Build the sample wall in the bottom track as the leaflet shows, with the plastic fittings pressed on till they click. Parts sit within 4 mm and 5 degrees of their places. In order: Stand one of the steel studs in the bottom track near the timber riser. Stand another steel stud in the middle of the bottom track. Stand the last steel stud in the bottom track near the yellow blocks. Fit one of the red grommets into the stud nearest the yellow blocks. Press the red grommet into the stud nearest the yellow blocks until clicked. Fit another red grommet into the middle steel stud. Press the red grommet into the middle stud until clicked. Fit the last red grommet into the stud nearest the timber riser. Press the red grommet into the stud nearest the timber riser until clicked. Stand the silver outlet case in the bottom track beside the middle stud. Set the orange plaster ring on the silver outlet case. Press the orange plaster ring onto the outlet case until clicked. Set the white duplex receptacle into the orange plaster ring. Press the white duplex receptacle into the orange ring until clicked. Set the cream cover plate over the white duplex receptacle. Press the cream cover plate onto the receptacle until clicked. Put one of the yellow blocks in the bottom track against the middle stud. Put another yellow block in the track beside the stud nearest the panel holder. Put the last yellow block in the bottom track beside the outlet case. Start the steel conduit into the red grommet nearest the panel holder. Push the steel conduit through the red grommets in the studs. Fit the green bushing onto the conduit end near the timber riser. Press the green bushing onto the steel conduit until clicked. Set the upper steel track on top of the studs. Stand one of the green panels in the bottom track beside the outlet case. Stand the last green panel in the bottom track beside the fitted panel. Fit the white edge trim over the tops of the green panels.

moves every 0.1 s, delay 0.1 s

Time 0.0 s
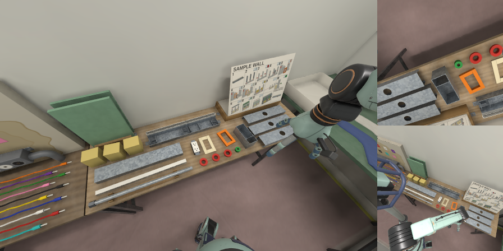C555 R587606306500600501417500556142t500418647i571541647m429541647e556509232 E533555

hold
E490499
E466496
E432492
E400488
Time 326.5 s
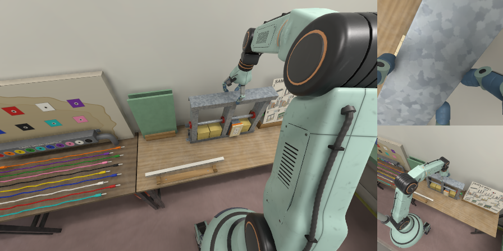C550 R557604394497599516481483597065t500440646i525519645m475519644e552522300 E488550

R499502506497500499500
R499502506494500498500
R499505505491500498500
R499507503490500498500
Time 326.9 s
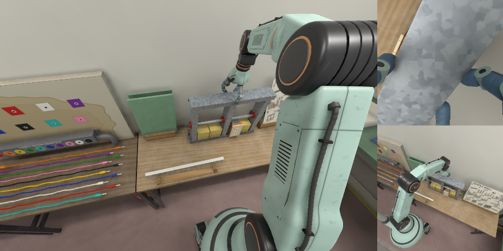C550 R557607396499599510481490598065t500440646i525519645m475518644e551526307 E488550

R499508501492500498500i492471490m509471490
R500508500
R500508499499500500500
R500507499
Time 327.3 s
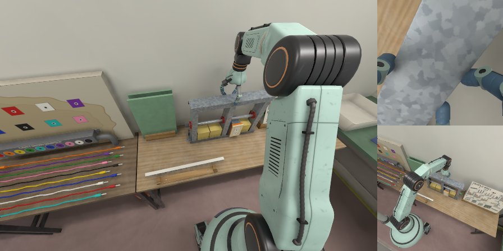C550 R557610397500600501481499598065t500440646i525519645m475518644e551530311 E488550

R500505500
hold
R500499499
hold
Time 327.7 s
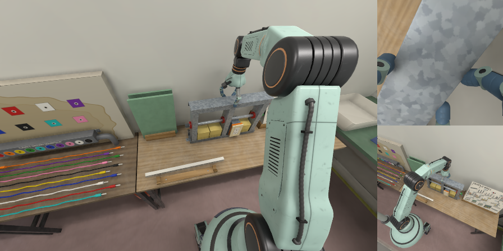C550 R557613397500600501481499598065t500440646i525519645m475518644e551530311 E488550

hold
R500501500t500535495i491479493m509479493
Rt500512500i497494499m504494499
Rt500499500i501500500m499500500
Rt500497500i503501500m497501500
Rt500495500i505502500m495502500
R500500499t500488500i527512501m473512501
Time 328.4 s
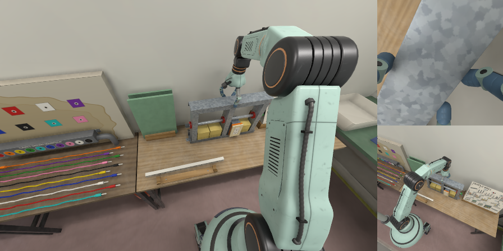C550 R557613397500600501481499598070t500437646i526521645m474520645e551531312 E488550

Ri532514500m468514500
Rt500498501i522508501m478509501
Rt500506501i507502500m493502500
Rt500510501
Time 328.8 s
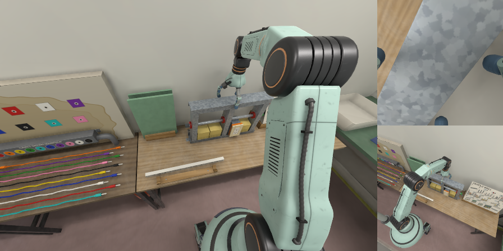C550 R557613397500600501481499598115t500428646i554532646m446532646e551530312 E488550

R500499500t500508500i500499500m500499500
R500491500
R500482500
R500475500
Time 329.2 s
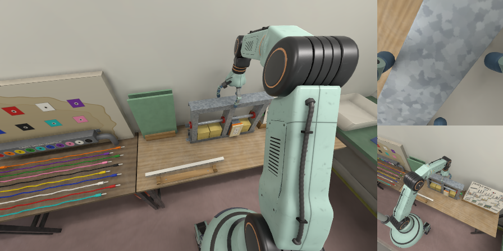C550 R557610397500600501481499598108t500438647i554531646m446531646e551530311 E488550

R500472500
R500475500
R500482500
R500490500
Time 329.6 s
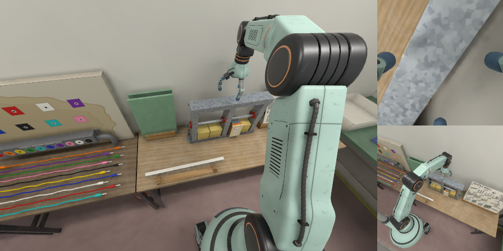C550 R557601397500600501481499598108t500438647i554531646m446531646e551529310 E488550

hold
hold
hold
R492498499t500509500i489494500m511494500
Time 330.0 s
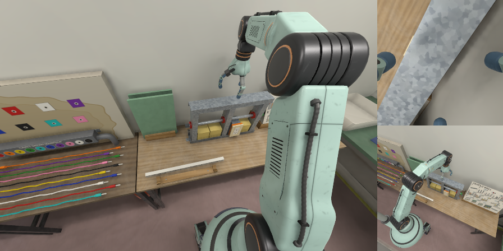C550 R557598396500600501481499598108t500438647i554531646m446531646e551529309 E488550

R481495498501499500500t500510500
R466491496502498500500i489494500m511494500
R453488494502497500500t500506500i489494500m511494500
R442486494503497500500t500505500i489494500m511494500
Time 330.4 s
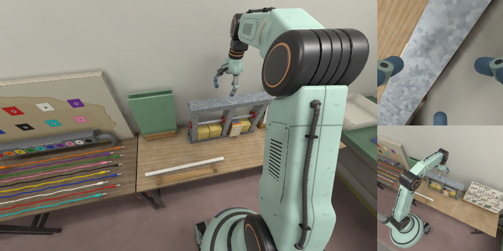C550 R546595395500600503479497598085t500447647i543525646m457525646e548527308 E488550

R437486494503497500500t500505500i490494500m510494500
R434487494503497500500t500510500i490494500m510494500
R432489495504497501500t500512500i490494500m510494500
R432493495504498502500t500512500i490494500m510494500
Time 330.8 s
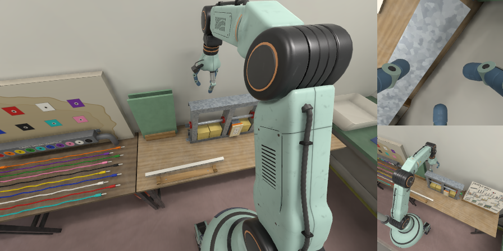C550 R519590393501600507474493596060t500456647i531518646m469518646e538525304 E488550

R433495495504498502500t500512500i496498500m504498500
R433498495504499502500t500509500m501499500
R433500495504500502500t500508498i489494496m510494496
R433505495503502503500t500504500i498499500m502499500
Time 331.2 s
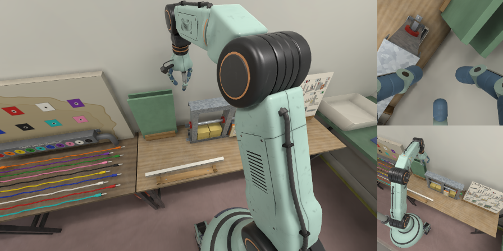C550 R489588391499599513473487595041t500470647i524514646m476514646e527527304 E488550

R434510494503503503500t500509497i489494496m511494496
R440515494502504502500t500520492i479488488m521488488
R447517494502504502500t500503499i497498499m503498499
R462516495501504502500t500493504i510506505m490506505
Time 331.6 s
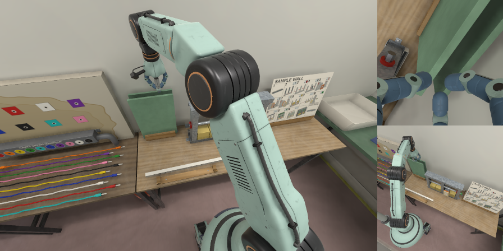C550 R459593389497598517479482596004t500486641i507504639m493504639e511537307 E488550

R477512496501503501500
R490506498
Rt500498500i504502501m496502501
R500500500
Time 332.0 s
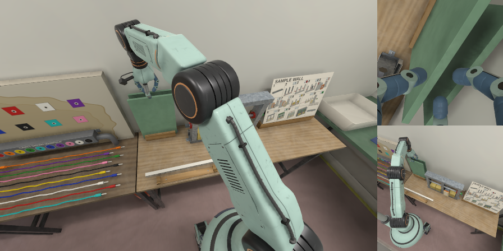C550 R453597388496598518482481596034t500474647i521513647m478513647e507540307 E488550

hold
R500501501
R500507501
R500514502499500500500
R499516503
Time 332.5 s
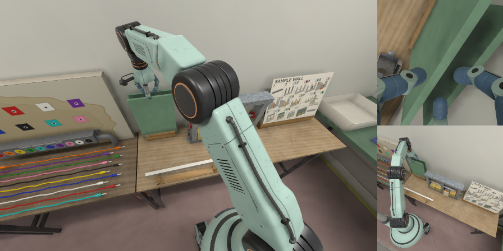C550 R453599388496598518481482597036t500474646i522513647m477513647e507540307 E488550

R499516503
R500513502
R500510502
R500506501
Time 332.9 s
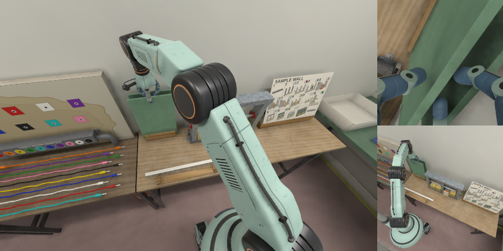C550 R452605389496598517481482597036t500474646i522513647m477513647e507542309 E488550

R500504501t500504500i495497500m504497500
hold
R500501500t500504500m504497500
Rt500504500i495497500m505498500
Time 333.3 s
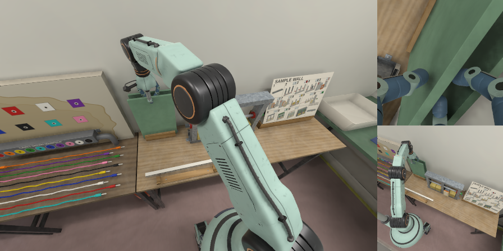C550 R452607390496598517481482597027t500478646i518511647m481511647e507542309 E488550

Rt500504500i495497500m505498500
Rt500504500i495497500m505498500
Rt500505500i495497500m505497500
Rt500499500i495497500m505497500
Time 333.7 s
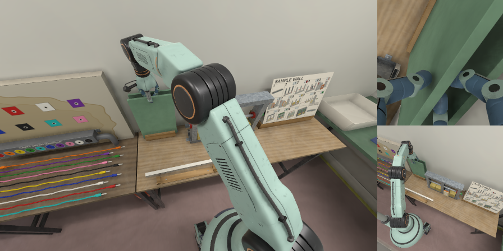C550 R452607390496598517481482597018t500482647i514508647m486509647e507542309 E488550

Rt500499500i494496500m505497500
Ri494496499m506496499
Ri494496499m506496499
Ri494496498m506496499
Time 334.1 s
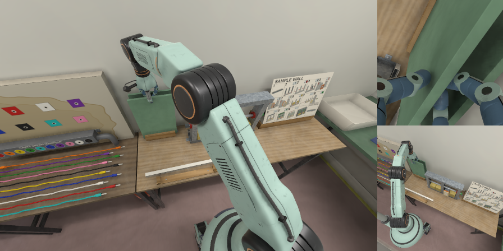C550 R452607390496598517481482597012t500479647i508506648m491506647e507542309 E488550

Rm505496499
Rt500513494i485490489m514491490
Rt500524487i473483477m526484477
Rt500533480i465479464m534480464
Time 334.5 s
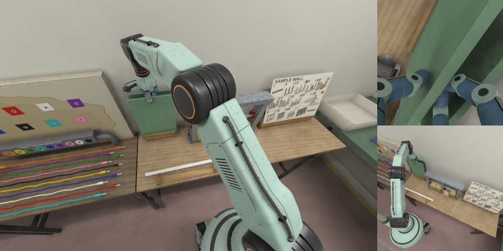C550 R452607390496598517481482597006t500480646i505504646m494504646e507542309 E488550

Rm533480466
Rt500531481
Rt500530481
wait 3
R500498500
hold
hold
R500494500
R500490500
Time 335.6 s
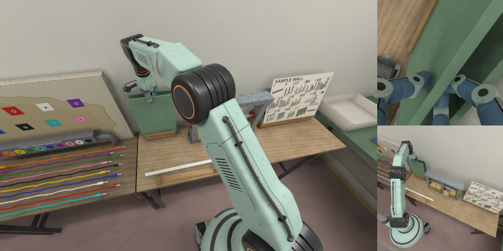C550 R452607390496598517481483597005t500482646i505504646m495504646e507543309 E488550

R500483500
R501479499
R501475499
R500475499
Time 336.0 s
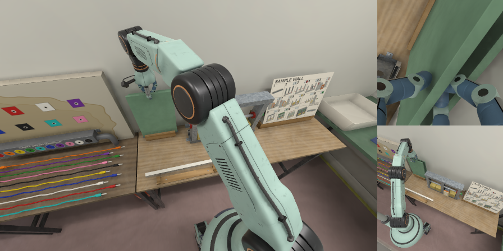C550 R453600390496598517481482597005t500482646i505504646m495504646e507543309 E488550

R500480499
R501487499
R502492500
R503495500
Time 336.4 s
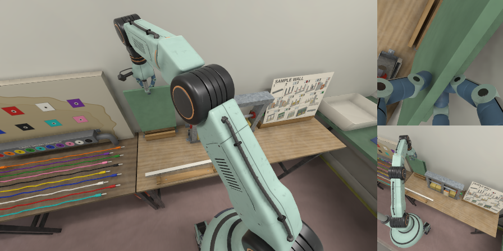C550 R453593389496598517481482597005t500482646i505504646m495504646e506543309 E488550

R504498499499500500500
R506498499498500500500
R508498500498500500500
R510498500497500499500
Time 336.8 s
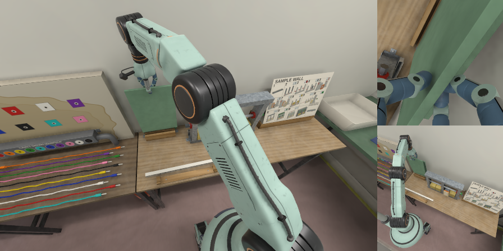C550 R455593390496599516481484597005t500482646i505504646m495504646e507543310 E488550

R512498499497500499500
R513498499497500499500
R514498499496500499500
R514498500496500499500
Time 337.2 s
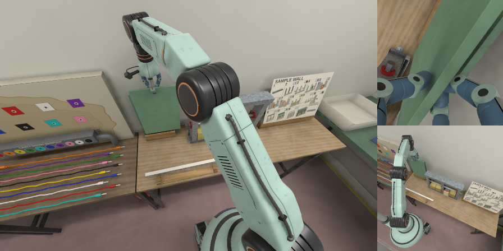C550 R460593389498599510481490598005t500482646i505504646m495504646e509543311 E488550

R513498500496500499500
R511498499497500499500
R509498499498500500500
R506498499498500500500
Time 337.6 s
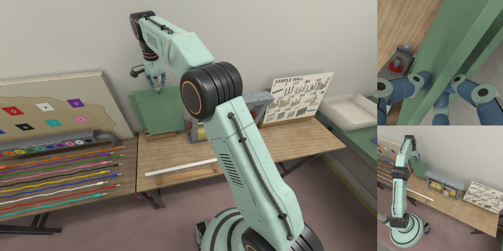C550 R465594389499600506481494598005t500482646i505504646m495504646e511543312 E488550

R505497500
R503498500499500499500
R502498499
R501498499499500500500
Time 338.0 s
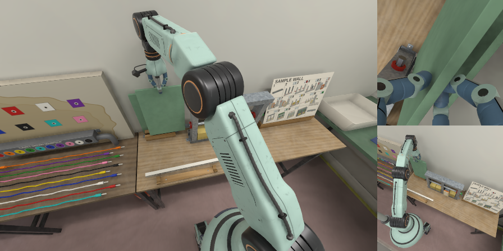C550 R466593389499600505481495598004t500482646i505504646m495504646e512543313 E488550

hold
R501498500500501500500
hold
hold
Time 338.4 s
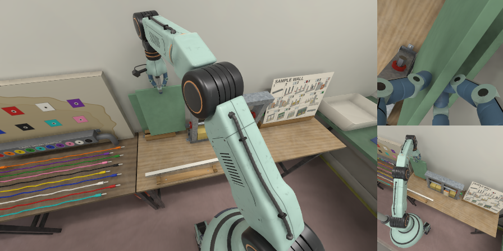C550 R467594389499600504482495598004t500482646i505504646m495504646e512543313 E488550

hold
hold
R501498498
hold
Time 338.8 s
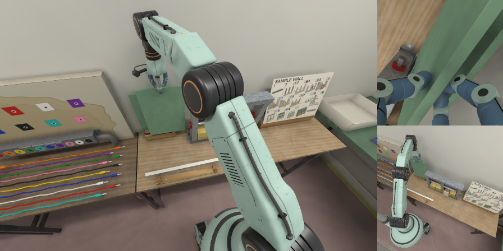C550 R467594389499600504482495598004t500482646i505504646m495504646e512543313 E488550

hold
R500498499
hold
hold
